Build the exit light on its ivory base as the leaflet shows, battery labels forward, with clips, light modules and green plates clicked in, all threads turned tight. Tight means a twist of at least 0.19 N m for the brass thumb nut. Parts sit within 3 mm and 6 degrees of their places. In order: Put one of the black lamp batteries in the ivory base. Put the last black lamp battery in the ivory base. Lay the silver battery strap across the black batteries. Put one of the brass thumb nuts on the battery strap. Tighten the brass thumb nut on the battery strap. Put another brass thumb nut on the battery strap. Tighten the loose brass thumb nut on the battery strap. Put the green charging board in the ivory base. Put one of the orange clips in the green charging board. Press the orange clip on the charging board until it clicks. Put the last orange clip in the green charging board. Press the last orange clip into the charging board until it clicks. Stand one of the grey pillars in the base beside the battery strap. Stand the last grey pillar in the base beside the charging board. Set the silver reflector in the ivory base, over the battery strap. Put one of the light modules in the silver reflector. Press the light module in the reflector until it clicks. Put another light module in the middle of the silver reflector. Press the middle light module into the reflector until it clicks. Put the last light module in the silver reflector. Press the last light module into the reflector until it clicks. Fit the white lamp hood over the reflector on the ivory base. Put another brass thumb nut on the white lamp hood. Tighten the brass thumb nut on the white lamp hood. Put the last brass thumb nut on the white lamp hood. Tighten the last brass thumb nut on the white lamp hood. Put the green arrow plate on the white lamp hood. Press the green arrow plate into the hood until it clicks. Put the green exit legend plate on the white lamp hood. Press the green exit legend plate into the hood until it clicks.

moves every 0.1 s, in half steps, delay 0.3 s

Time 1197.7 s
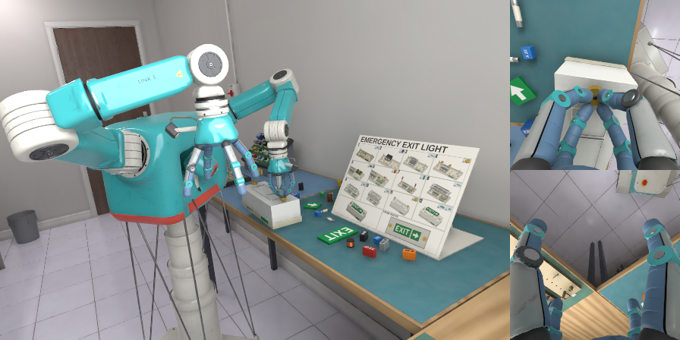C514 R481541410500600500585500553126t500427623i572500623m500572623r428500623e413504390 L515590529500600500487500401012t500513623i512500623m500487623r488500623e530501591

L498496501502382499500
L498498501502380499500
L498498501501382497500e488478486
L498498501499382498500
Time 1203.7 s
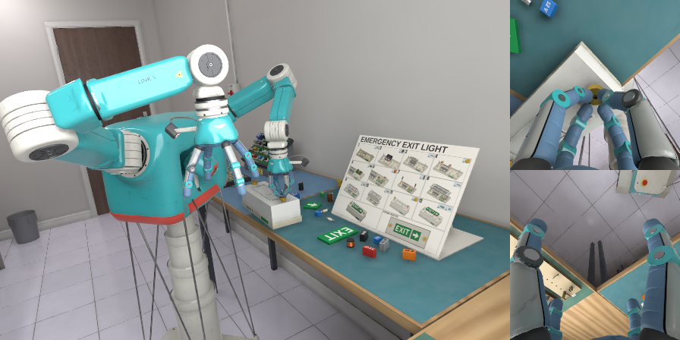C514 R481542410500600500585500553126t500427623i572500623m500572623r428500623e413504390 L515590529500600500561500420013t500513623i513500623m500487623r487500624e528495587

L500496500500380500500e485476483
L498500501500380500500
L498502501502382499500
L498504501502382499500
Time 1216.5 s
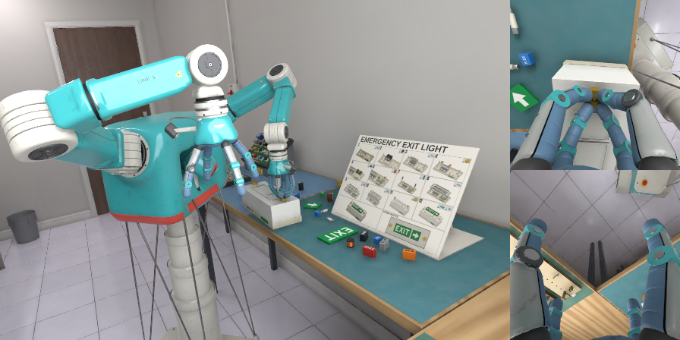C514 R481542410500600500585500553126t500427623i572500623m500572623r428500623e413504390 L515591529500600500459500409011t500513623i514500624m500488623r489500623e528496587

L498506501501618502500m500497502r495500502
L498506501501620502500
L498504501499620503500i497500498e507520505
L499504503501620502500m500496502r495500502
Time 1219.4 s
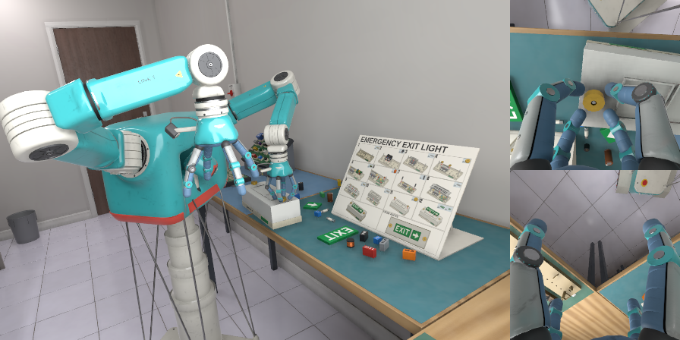C514 R481542410500600500585500553126t500427623i572500623m500572623r428500623e413504390 L515593529500600500403500523035t500524623i525500623m500475623r476500623e531503589

Lt500495500i495500500m500505500r504500500
hold
Lt500495500i495500500m500506500r504500500
L500498500500498500500t500495500i495500500m500506500r505500500
Lt500495500i495500500m500506500r505500500
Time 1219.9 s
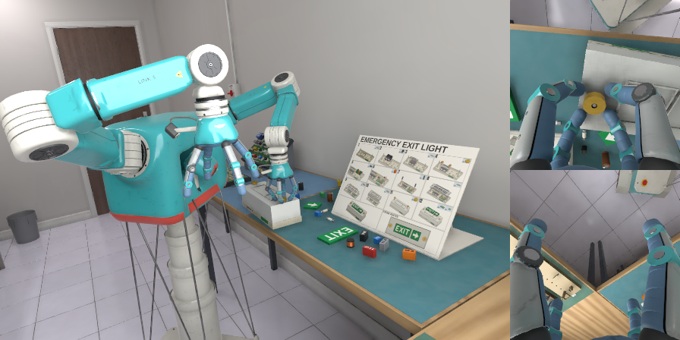C514 R481542410500600500585500553126t500427623i572500623m500572623r428500623e413504390 L515594529500600500402500522031t500522623i523500623m500477623r478500623e531504589

L498498501500500500500t500497500i495500500m500506500r505500500
Lt500499500i499500500m500502499r501500500
L498498501500504500500t500486492i481500489m500520488r518500489
L498500501500516500500t500474483i465500474m500535473r534500475
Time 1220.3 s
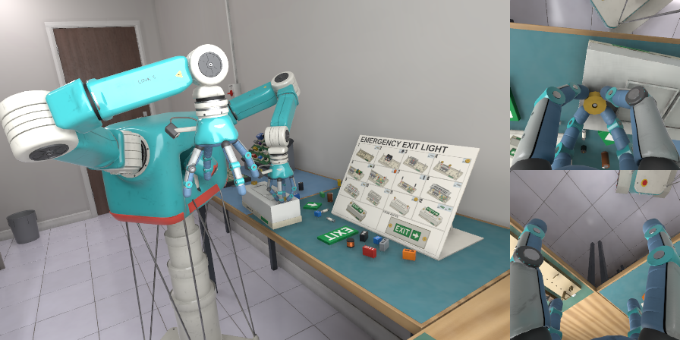C514 R481541410500600500585500553126t500427623i572500623m500572623r428500623e413504390 L515594529500600500402500521021t500517624i518500624m500482624r482500623e531504589

L497500499500530500500t500468474i458500460m500542459r541500461e500502496
L498498501500536500500t500469475i459500461m500542460r540500463
L498496501500538500500t500470476i460500462r539500464
L498496501500538500500m500541461
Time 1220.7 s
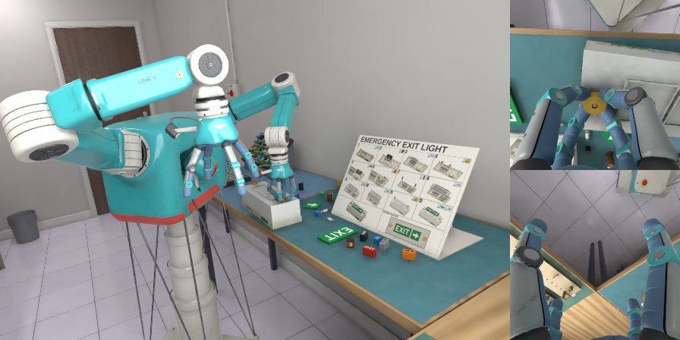C514 R481542410500600500585500553126t500427623i572500623m500572623r428500623e413504390 L515595529500600500404500529018t500515623i516500623m500484623r485500622e531504589

L498496501500538500500
L498496501500538500500
L498496501500534500500
L498496501500522500500e499498498
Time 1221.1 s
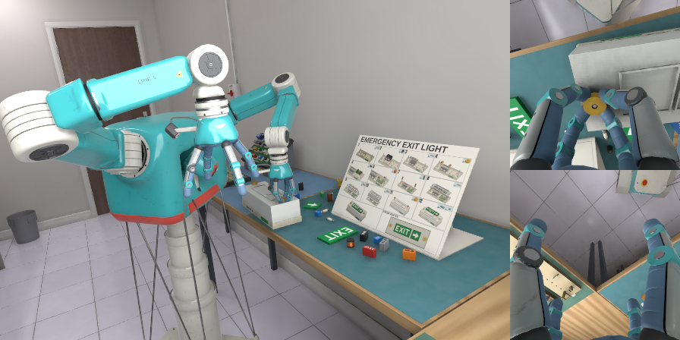C514 R481542410500600500585500553126t500427623i572500623m500572623r428500623e413504390 L515595529500600500416500554017t500515622i515500622m500484623r485500622e531505589

hold
hold
L498496501500502500500
hold
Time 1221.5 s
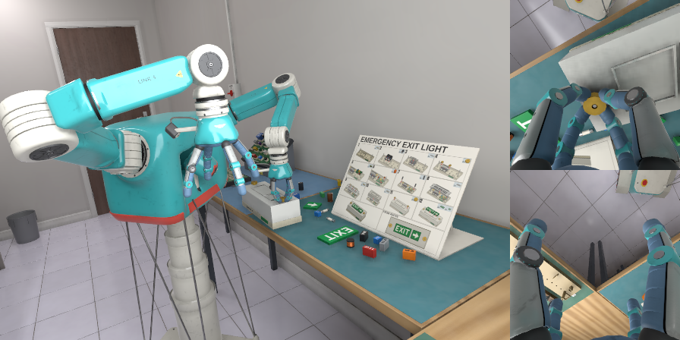C514 R481541410500600500585500553126t500427623i572500623m500572623r428500623e413504390 L515595529500600500428500570017t500515622i515500622m500484623r485500622e532505590

Lt500483490i475500485m500526484r524500485
Lt500499500i499500500m500501500r501500500
Lt500501500i501500500m500499500r499500500
Lt500502500i502500500m500498500r498500500
Lt500503499i503500499m500497499r497500499
Lt500508499i508500499m500492499r493500499
L498488501500498500500t500516500i516500499m500483499r484500500
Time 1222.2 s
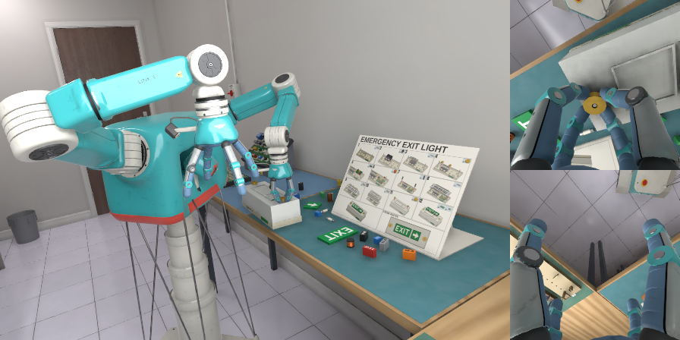C514 R481542410500600500585500553126t500427623i572500623m500572623r428500623e413504390 L515594529500600500429500570022t500517623i518500623m500482624r482500623e531505590

L501470502500496500500t500523501i523500501m500477500r477500501
L512450512500490500500t500522501i523500501m500478501r477500501
L528436531500482500500
L549452554500476500500m500492500
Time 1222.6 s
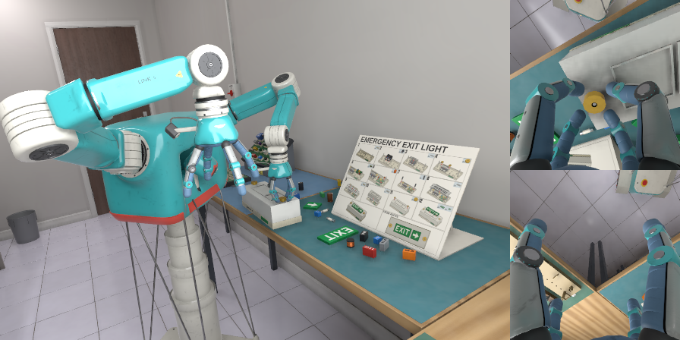C514 R481542410500600500585500553126t500427623i572500623m500572623r428500623e413504390 L515593529500600500428500569045t500530623i528500622m500471623r472500622e531504590

L565492573500470500500e491496582
L575526581500466500500e494514574
L575544579500466500500r499500500
L568554576500468500500
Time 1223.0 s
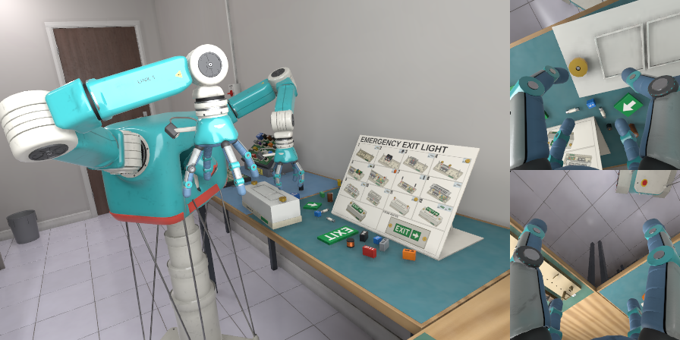C514 R481542410500600500585500553126t500427623i572500623m500572623r428500623e413504390 L525584540500600500417500555081t500547623i547500623m500453623r453500623e529499605

L562556568501474497500
L549548554501480497500
L530538534500488500500
L515522517500494500500
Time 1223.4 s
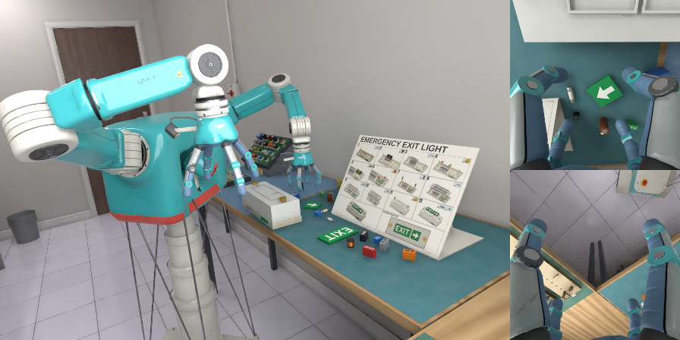C514 R481541410500600500585500553126t500427623i572500623m500572623r428500623e413504390 L539594554499600500407500536082t500548623i548500623m500452623r453500623e528504616

L504508505
hold
hold
L498498501
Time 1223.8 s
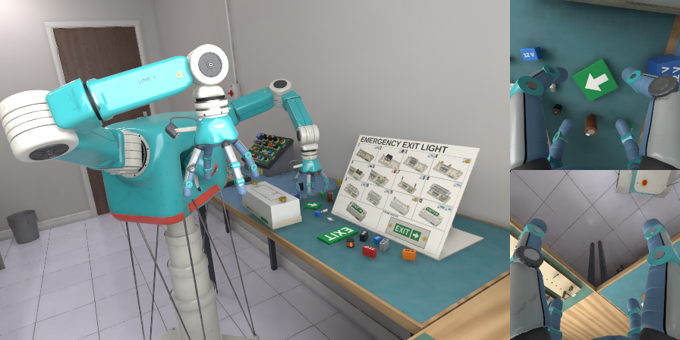C514 R481542410500600500585500553126t500427623i572500623m500572623r428500623e413504390 L545601561500600500404500529082t500548623i548500623m500452623r453500623e528510621

L498506501t500495500i495500500m500505500r505500500
L496522502e505508488
L497542504t500495500i495500500m500505500r505500500
L499556503t500495500i495500500m500505500r505500500
L499554503t500495500i495500500m500505500r505500500
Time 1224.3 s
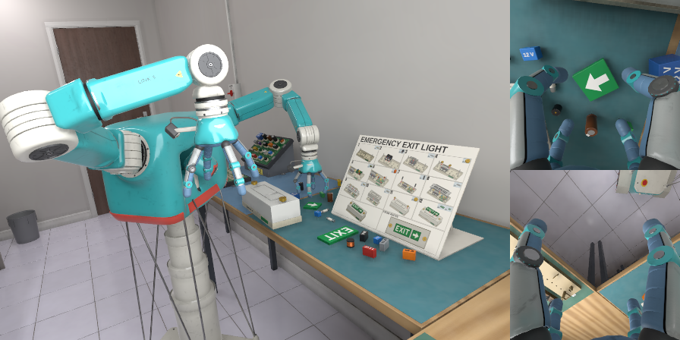C514 R481542410500600500585500553126t500427623i572500623m500572623r428500623e413504390 L545602561500600500404500529080t500547623i547500623m500453623r453500623e529510620

L498538501t500495500i495500500m500505500r505500500
L497520499t500495500i495500500m500505500r505500500
Lt500495500i495500500m500505500r505500500
Lt500494500i495500500m500505500r505500500
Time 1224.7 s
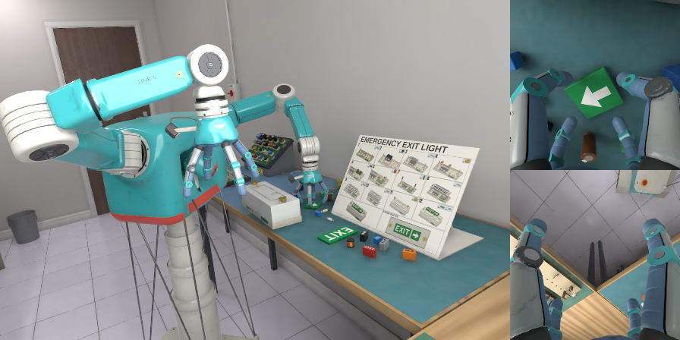C514 R481542410500600500585500553126t500427623i572500623m500572623r428500623e413504390 L545613561500600500404500529067t500540623i541500623m500459623r460500623e531516618

Lt500494500i495500500m500505500r505500500
Lt500494500i495500500m500505500r505500500
Lt500500499i495500500m500501500r501500500
Lt500496499i496500499m500505499r505500499
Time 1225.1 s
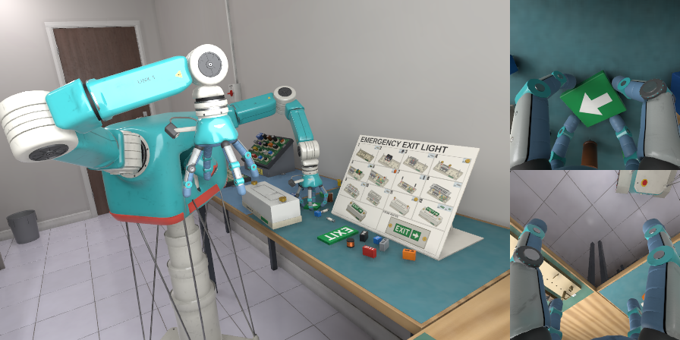C514 R481541410500600500585500553126t500427623i572500623m500572623r428500623e413504390 L545615561500600500404500529057t500534623i536500623m500464623r465500623e531518617

L498492501501502502500t500492497i491500497m500511497r510500497
L497474499500506500500t500488497i486500496m500516496r515500496
L494446487500514500500m500515496
L485422469500524500500r514500496
L477414449500534500500e496454473
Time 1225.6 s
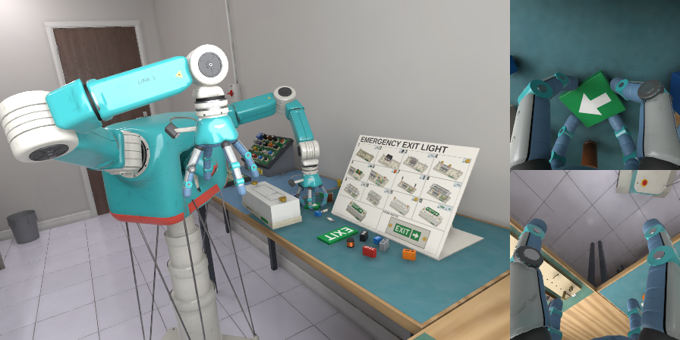C514 R481542410500600500585500553126t500427623i572500623m500572623r428500623e413504390 L545615561500600500404500529054t500532623i534500623m500465623r467500623e531517617

L468418426500542500500e500456451
L460432410502548499500e505466433
L458444400500554500500
L455456395500556500500
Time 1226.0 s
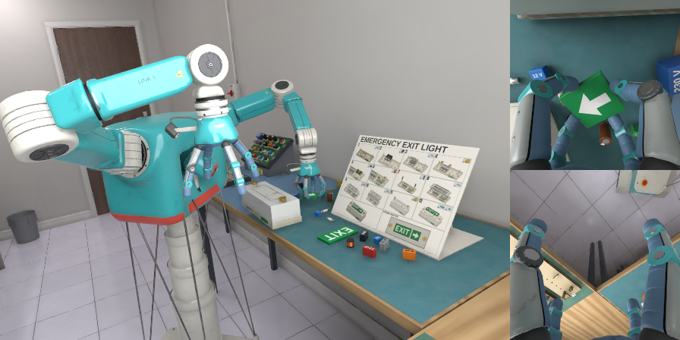C514 R481541410500600500585500553126t500427623i572500623m500572623r428500623e413504390 L542601555500600499411500545052t500531623i533500623m500465623r467500623e530509616

L454464393500556500500
L453468391500554500500e496498402
L453472391500550500500e491502400
L453480396500544500500e485506402
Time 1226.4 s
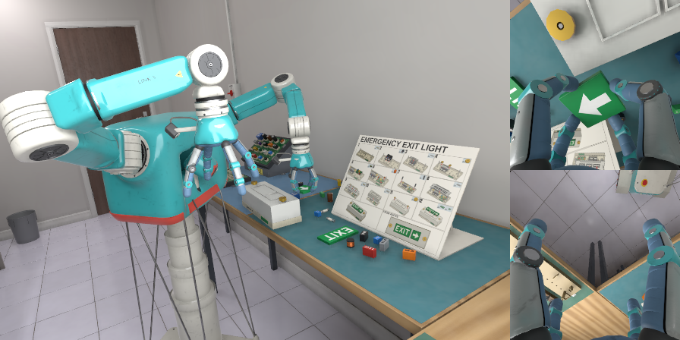C514 R481541410500600500585500553126t500427623i572500623m500572623r428500623e413504390 L534589533500600500435500576052t500531623i533500623m500465623r467500623e531504599

L457492403498538501500e482514409
L467504423498528501500e482516427
L478514451500516500500e488518453
L489514478499508498500
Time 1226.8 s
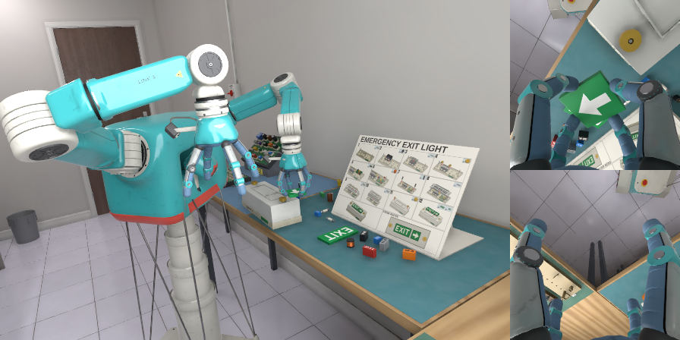C514 R481541410500600500585500553126t500427623i572500623m500572623r428500623e413504390 L524583510500600501468499595052t500531623i533500623m500465623r467500623e530505577

L497508495
hold
hold
hold
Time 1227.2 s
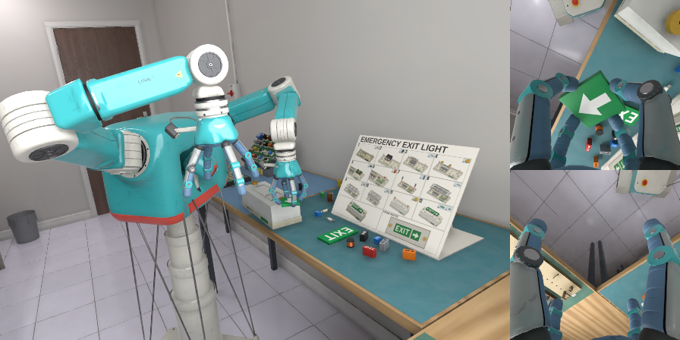C514 R481541409500600500585500553126t500427623i572500623m500572623r428500623e413504390 L519586498500600500483500599052t500531623i533500623m500465623r467500623e527508565

B499500503
B497500513
B494500529
R499496503 B491500544
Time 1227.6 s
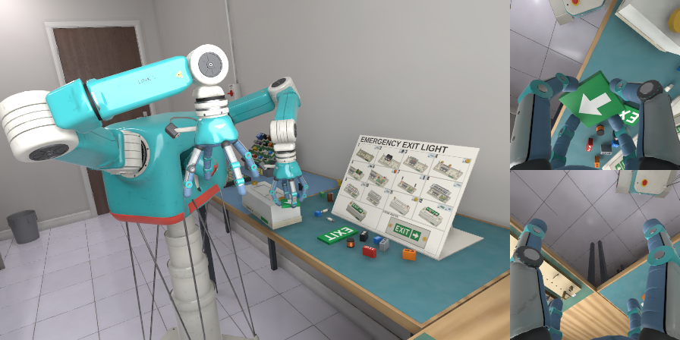C514 R481542410500600500585500553126t500427623i572500623m500572623r428500623e413504390 L519586497500600500483500599052t500531623i533500623m500465623r467500623e527509565

L497496504 B489502555
R501498502 B487503565
B486504574
R501498502 B485506579
